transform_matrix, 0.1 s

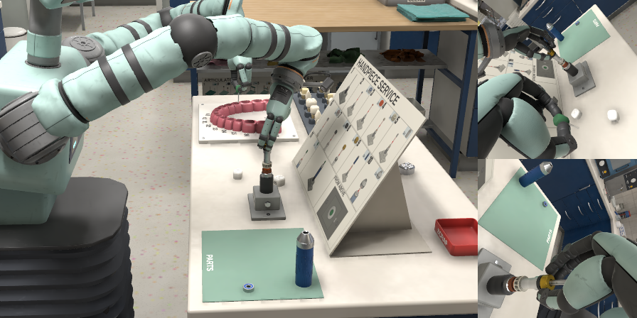R 497 -82 147, -29 11 -95, -35 -94 0, 19, tips 13 23 104, 20 54 105, 5 55 105. L 455 130 185, 0 0 -100, -34 94 0, 3, tips 16 -27 90, 16 -48 92, 5 -38 54. Base. Camera 367 -1280 642, 6 91 -40, 100 -6 0
right matrix: 0.894 -0.345 -0.286 0.497 -0.328 -0.938 0.109 -0.082 -0.306 -0.003 -0.952 0.147; gripper: 0.019; thumb: 0.013 0.023 0.104; index: 0.020 0.054 0.105; middle: 0.005 0.055 0.105
left matrix: -0.940 -0.341 0.003 0.455 -0.341 0.940 -0.003 0.130 -0.002 -0.004 -1.000 0.185; gripper: 0.003; thumb: 0.016 -0.027 0.090; index: 0.016 -0.048 0.092; middle: 0.005 -0.038 0.054
base: 0.000 0.000 0.000

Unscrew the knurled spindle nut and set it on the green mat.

right matrix: 0.894 -0.345 -0.287 0.497 -0.327 -0.939 0.108 -0.082 -0.306 -0.003 -0.952 0.147; gripper: 0.012; thumb: 0.013 0.026 0.104; index: 0.020 0.049 0.105; middle: 0.005 0.051 0.105
left gripper: 0.000; thumb: 0.016 -0.031 0.089; index: 0.016 -0.044 0.089; middle: 0.005 -0.037 0.054
